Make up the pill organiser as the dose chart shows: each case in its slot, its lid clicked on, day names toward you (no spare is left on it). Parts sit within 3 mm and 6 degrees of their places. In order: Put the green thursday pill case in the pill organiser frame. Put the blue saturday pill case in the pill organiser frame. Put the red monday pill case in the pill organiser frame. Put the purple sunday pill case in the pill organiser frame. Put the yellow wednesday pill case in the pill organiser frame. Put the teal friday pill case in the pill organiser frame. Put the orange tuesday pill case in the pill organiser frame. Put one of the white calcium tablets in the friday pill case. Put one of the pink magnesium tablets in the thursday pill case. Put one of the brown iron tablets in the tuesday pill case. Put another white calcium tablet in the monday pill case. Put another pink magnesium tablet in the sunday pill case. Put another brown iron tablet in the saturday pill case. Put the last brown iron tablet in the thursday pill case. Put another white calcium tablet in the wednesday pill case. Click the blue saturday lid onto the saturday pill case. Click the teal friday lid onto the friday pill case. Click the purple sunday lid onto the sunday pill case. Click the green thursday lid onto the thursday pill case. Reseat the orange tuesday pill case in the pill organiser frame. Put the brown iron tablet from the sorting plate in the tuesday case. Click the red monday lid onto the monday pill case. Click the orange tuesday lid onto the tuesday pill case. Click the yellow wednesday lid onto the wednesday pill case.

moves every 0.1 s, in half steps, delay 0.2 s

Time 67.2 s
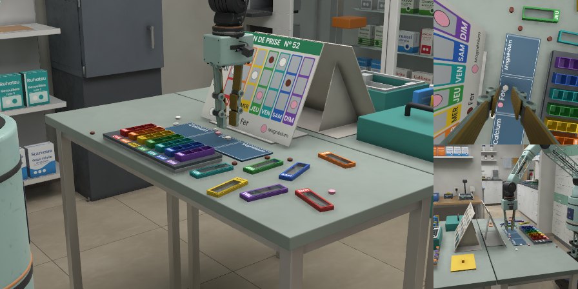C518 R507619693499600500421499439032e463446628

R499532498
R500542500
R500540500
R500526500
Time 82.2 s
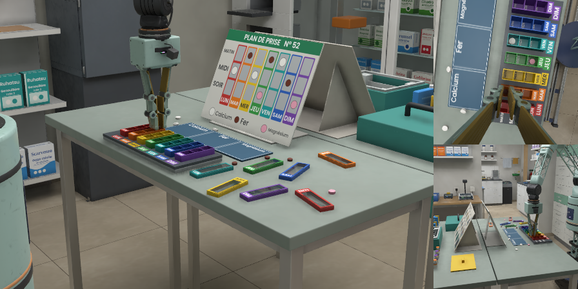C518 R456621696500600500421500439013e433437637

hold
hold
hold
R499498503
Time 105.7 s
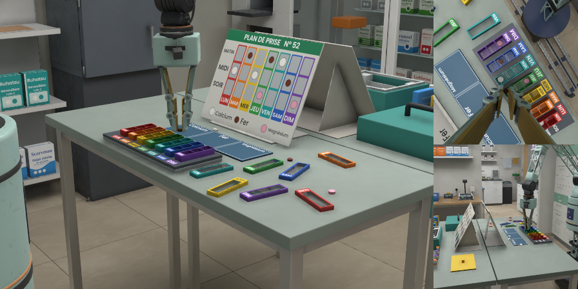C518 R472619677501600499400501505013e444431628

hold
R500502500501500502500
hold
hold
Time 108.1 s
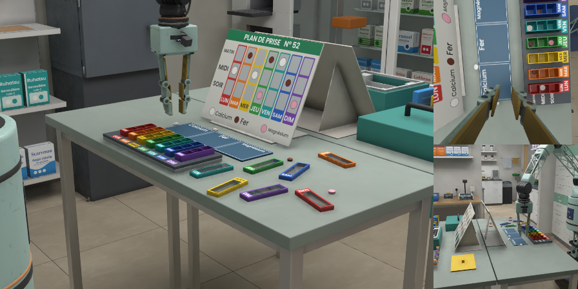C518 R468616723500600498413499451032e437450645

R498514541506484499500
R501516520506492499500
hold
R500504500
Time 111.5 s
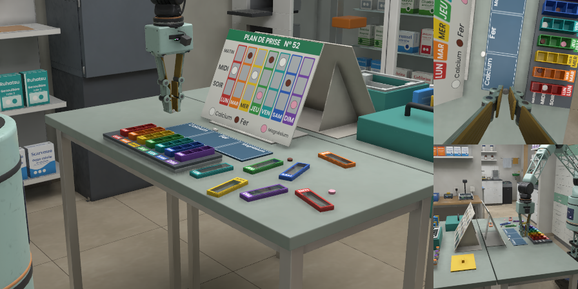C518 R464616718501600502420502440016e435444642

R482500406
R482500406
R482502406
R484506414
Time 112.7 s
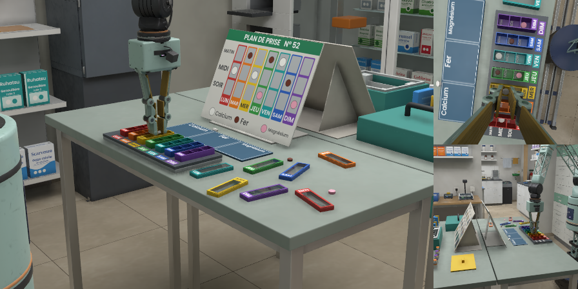C518 R457621682500600500420500440016e436432632

R500502500500500500510
hold
R500500500
hold
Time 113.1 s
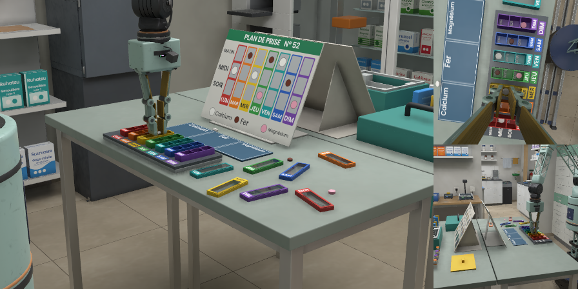C518 R457621682500600500420500440024e436432632

R502496499
R513484491500498500500
R529474481500496500540
R556476463500494500540
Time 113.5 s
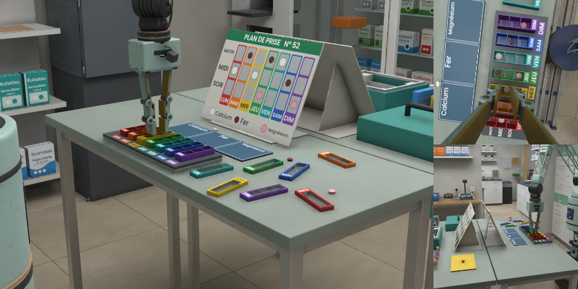C518 R458620682500600500421500439027e436431631

R580488449500490500540
R593498440498488501540
R592500438498490501540
R590502439500490500540
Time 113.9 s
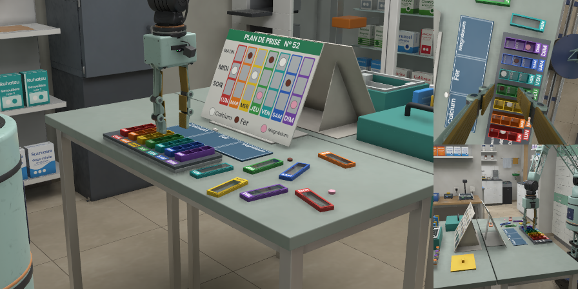C518 R474616672500600500425500434078e447428623

R590500439499488498531
R591500441499490498500
R591500441498490496500
R592502438498490496500
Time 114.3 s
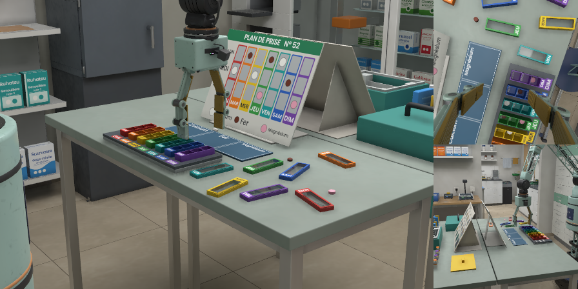C518 R494616659499600501431500428124e462428614

R590500439498488496500
R592500438497488499500
R593500440497490499500
R593502440498490496500
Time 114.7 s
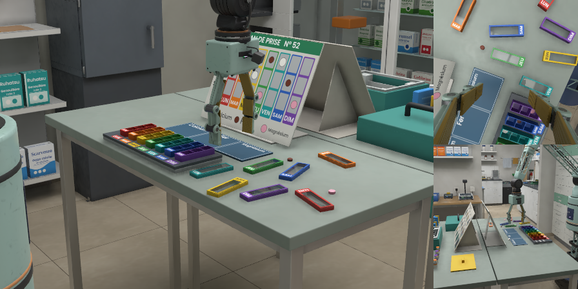C518 R514616646499600501438500422124e475429604

R591500441498490496500
R590498439498490496500
R590502442498490496500
R573512450498490496500
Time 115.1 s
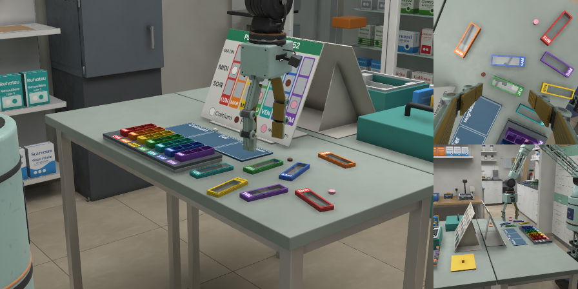C518 R534616633499600501444500417124e487432593

R556520463498492496500
R530522480498496496500
R513518494
hold
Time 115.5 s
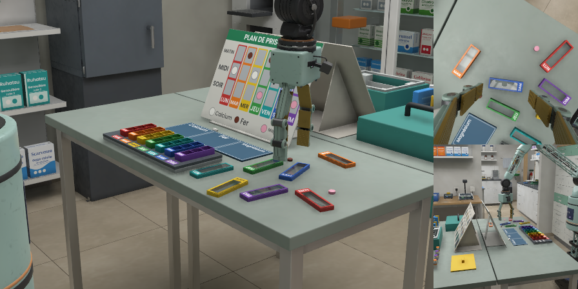C518 R547620624498600500449499414124e495436588

R498504501
hold
hold
R500518500
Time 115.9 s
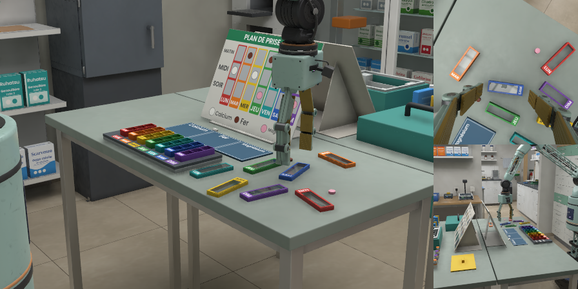C518 R547621624500600500449500414124e495437588

R500534500
R502544499
R502540499
R500526500
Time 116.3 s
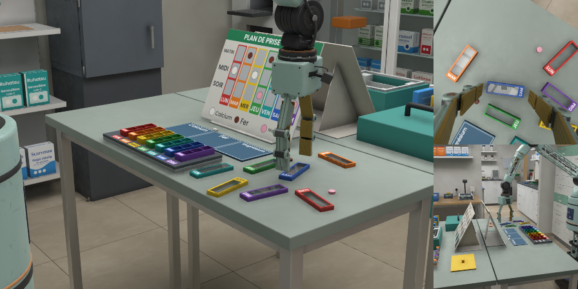C518 R547627624500600499449499414124e497441590

R500512500
R497502499
hold
hold
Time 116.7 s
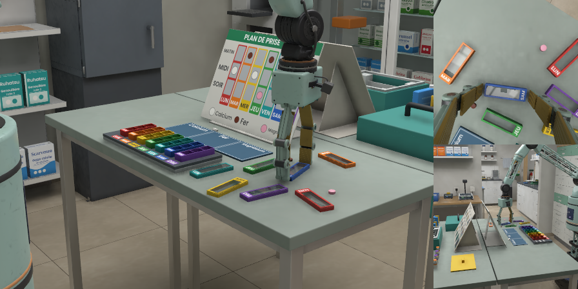C518 R547631624500600500449500414124e499444591

R500498500500500500476
hold
hold
hold
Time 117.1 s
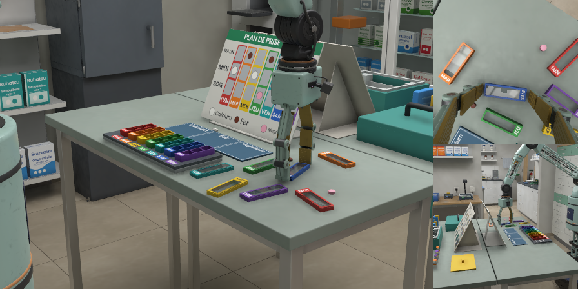C518 R547631624500600500449500414121e499444591

hold
hold
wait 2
R500476500
R495452503
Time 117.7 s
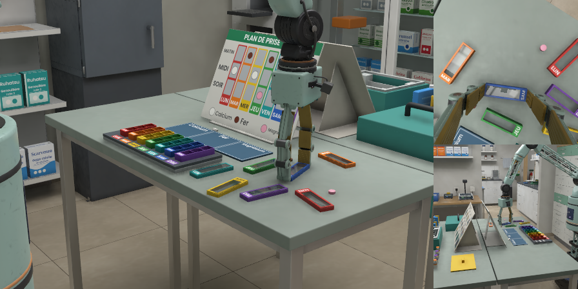C518 R547631624500600500449500414109e499444591

R470434512500506500500
R443440524500512500500
R418460537498514501500
R404484541499514503500
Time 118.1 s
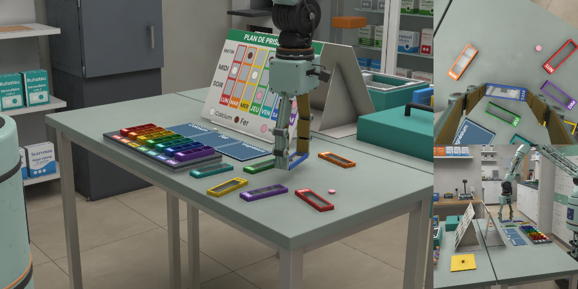C518 R543621626501600501446501416109e491433590

R400502545499514503500
R399502544499514503500
R399500544499514503500
R398502542500514504500
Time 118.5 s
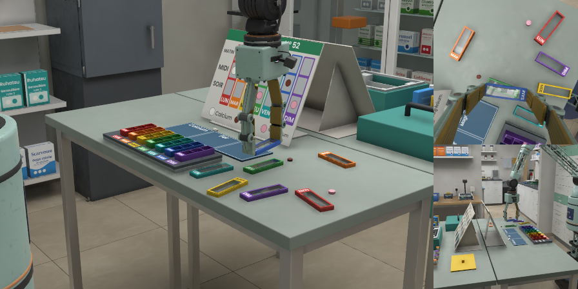C518 R522617635502600500437501422109e478428599

R399500544502514504500
R399500544502514504500
R399500544500514504500
R402502542500514504500
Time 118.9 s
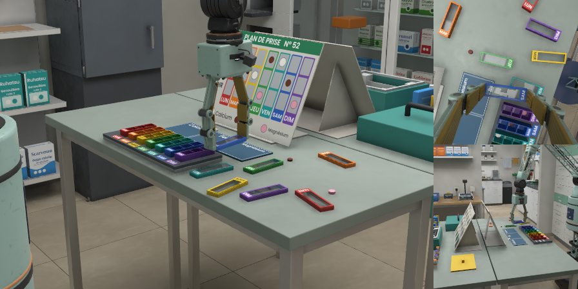C518 R500617644502600500429501430109e465425608

R419506534502512504500
R439512526502510504500
R465516515
R486514507
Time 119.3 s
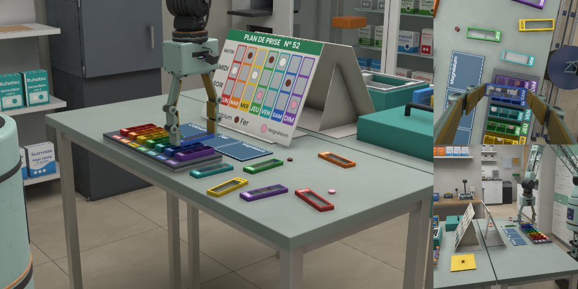C518 R481618652502600500422501437109e454424616

R498508501501502502500
hold
hold
R500500500
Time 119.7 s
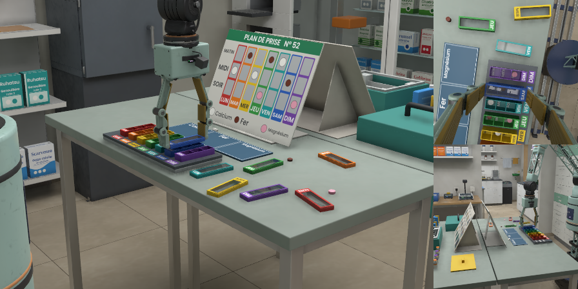C518 R478620653500600500421500439109e454426617

hold
R500504500
R500508500
R500510500
R500510500
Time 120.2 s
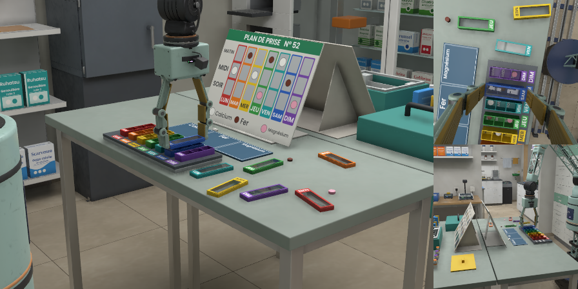C518 R478621653500600500421500439109e454426618

R500510500
R500510500
R500510500
R500512500
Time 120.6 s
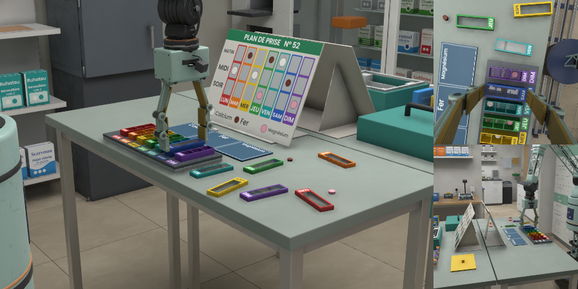C518 R478623653500600500421500439109e455428619

R500512500
R500514500
R500510500
R500506500
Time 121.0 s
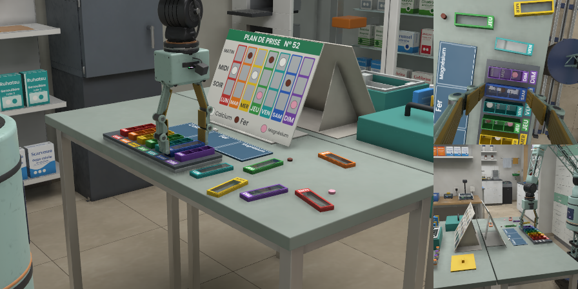C518 R478624653500600500421500439109e455429620

R500502500
hold
hold
R500502500500500500512
hold
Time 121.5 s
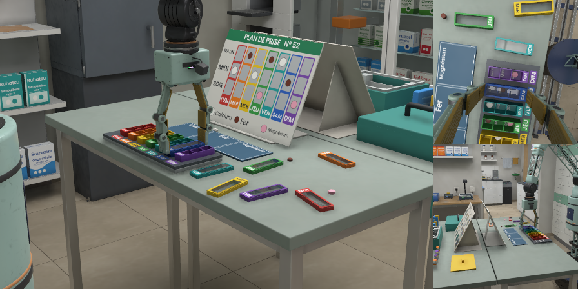C518 R478624653500600500421500439109e455429619

hold
hold
R500494500
R500480500
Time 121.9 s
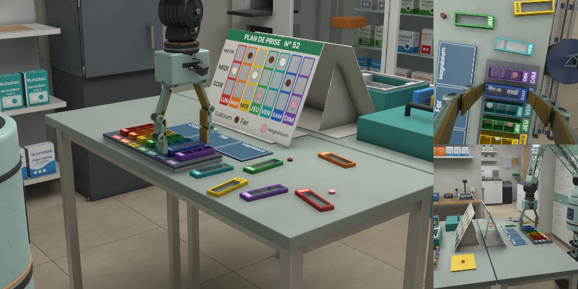C518 R478624653500600500421500439122e455429620

R499468503503496501460
R494470514506486504460
R490476525509476509460
R487480529510472511460
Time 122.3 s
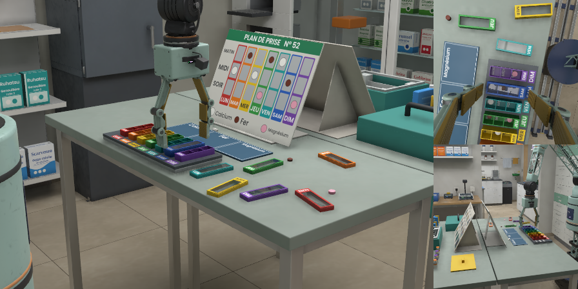C518 R477619655499600502424501435114e453425617

R487486531510468515460
R483494538511464517460
R483500542513462518462
R478500545512458521500
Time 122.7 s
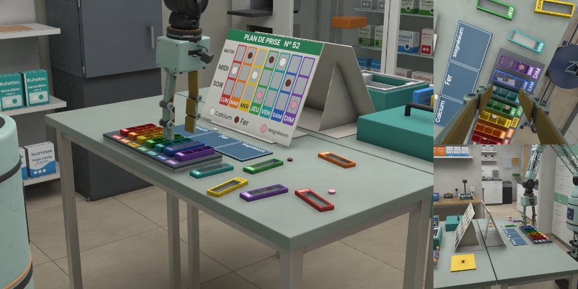C518 R474616662489599507441499419057e455424615

R476498555513448527500
R472500565512440532500
R470502566511438535500
R470504566507438537500
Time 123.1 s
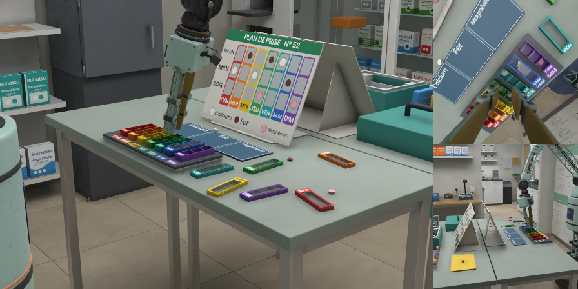C518 R468615673470595506476499403033e460432620

R469504564503438537500
R471504563498440537500
R471504559494444532500
R473504554492448529500
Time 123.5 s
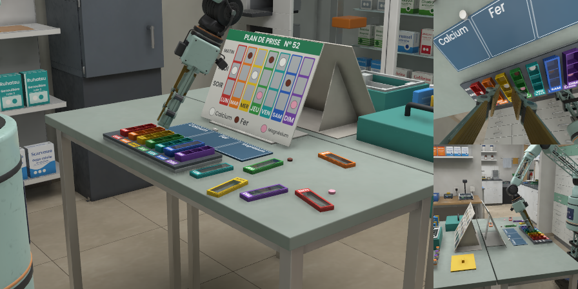C518 R462615687449585487523499403033e463454633

R474504546493454526500
R480504537492462520500
R487504524494474514500
R491504513496486509500
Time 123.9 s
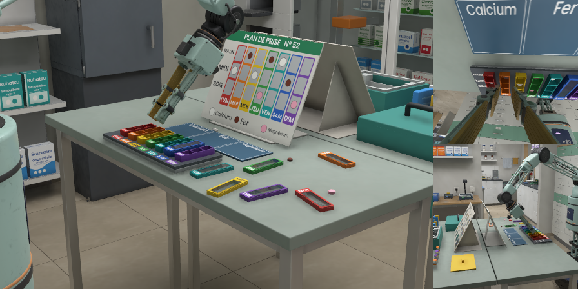C518 R457615697445574462556499417033e459479648

R497502504
R498500501499500503500
R499500498
hold
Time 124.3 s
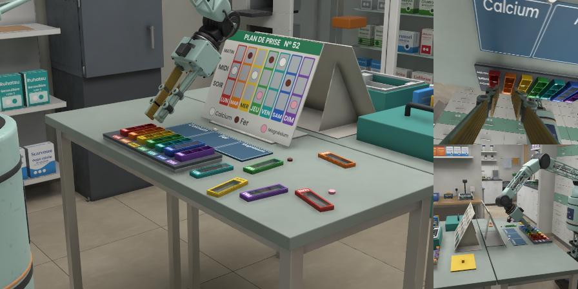C518 R456615699444571457561500421033e458486651

hold
R499502503
R491512513
R483522524
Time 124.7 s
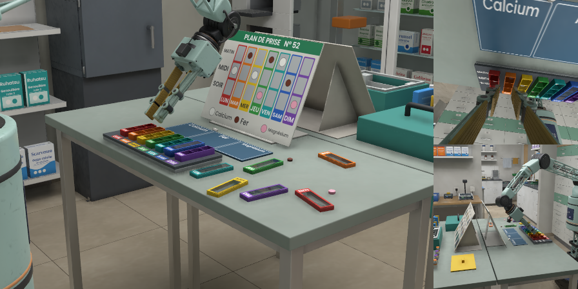C518 R456616699444571457561500421033e458486651

R486526521
R491524509
R496520502
R498520501
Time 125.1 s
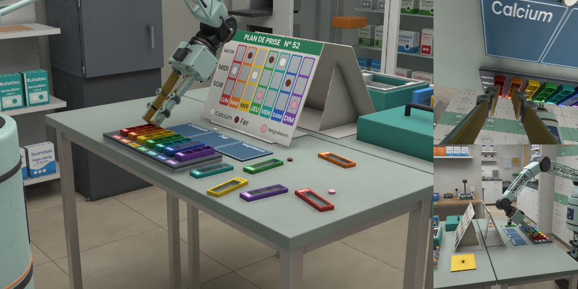C518 R453620703444571456561500421033e457492654

R500514500
R502506499
R504502498
R504500496
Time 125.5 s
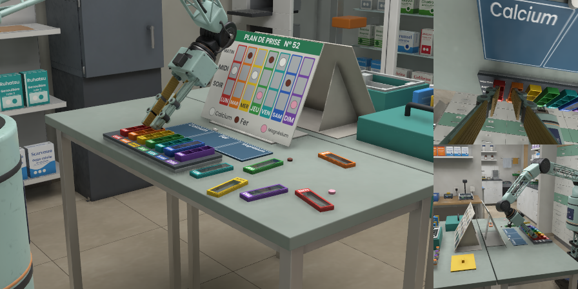C518 R453624702444571457561500421033e457494654

R504500494
R504500494
R503500496
hold
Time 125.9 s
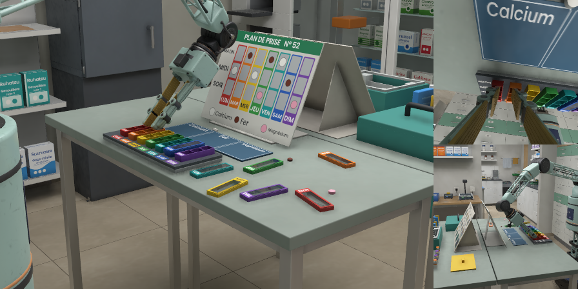C518 R454624701444571457561500421033e458493653

R502494499
R500488500
R500478500
R502474499
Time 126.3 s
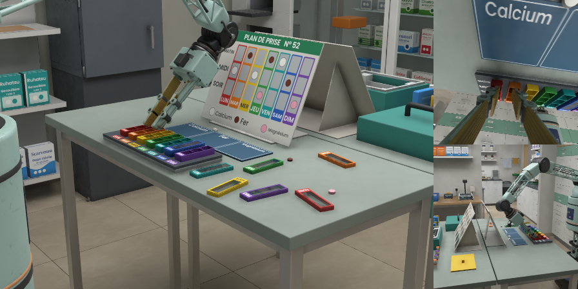C518 R454622701444571457561500421033e458492653

R507470492
R513472485
R509482487
hold
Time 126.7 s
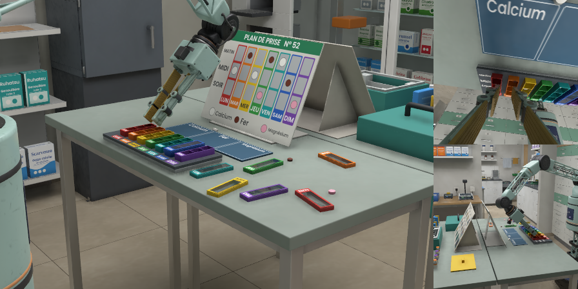C518 R456616699444571457561500421033e458487651

hold
hold
R491512513
R483524524
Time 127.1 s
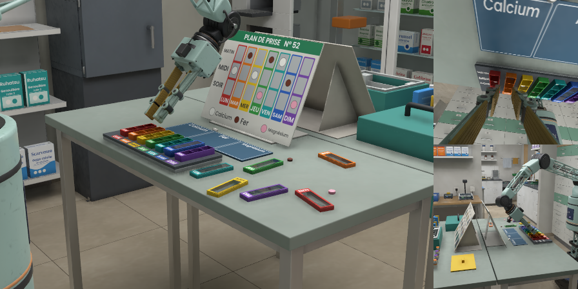C518 R456616699444571457561500421033e458486651

R485528519
R493522508
R497518504
R498520501
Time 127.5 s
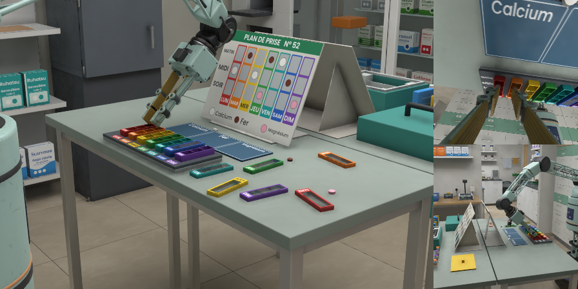C518 R453620702444571456561500421033e457492654

R500514500
R500506500
R502502499
R504500496
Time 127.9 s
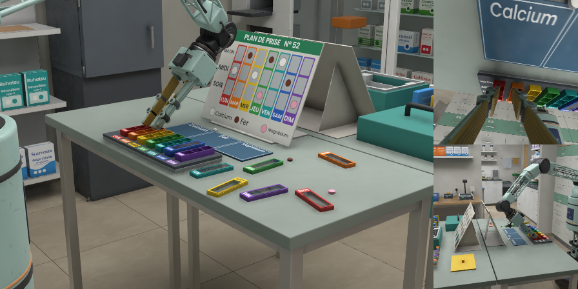C518 R453624703444571457561500421033e457495654

R505500493
R505500493
hold
hold
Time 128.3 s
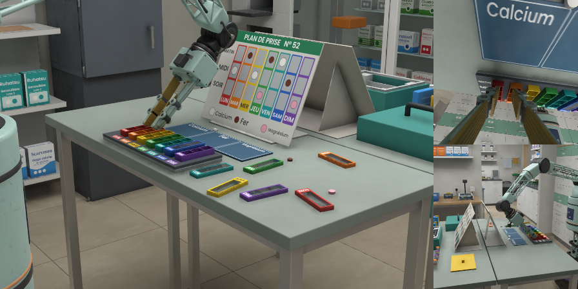C518 R454624701444571457561500421033e458494653

R500494500
R500488500
R500478500
R501474497
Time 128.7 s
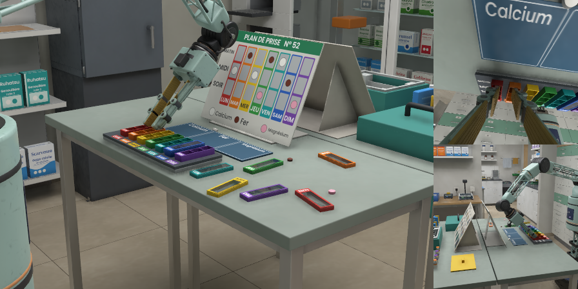C518 R454622701444571457561500421033e458492653

R506470490
R513472485
R510482488
hold
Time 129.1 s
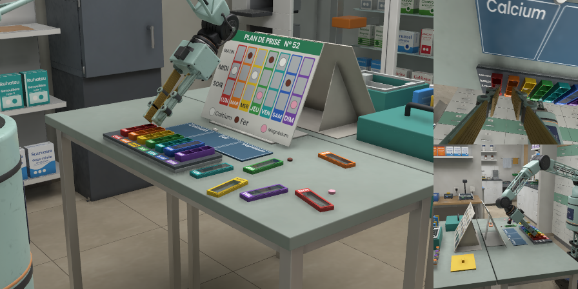C518 R456616699444571457561500421033e458486651

hold
R500500500
R499502503
R493512513
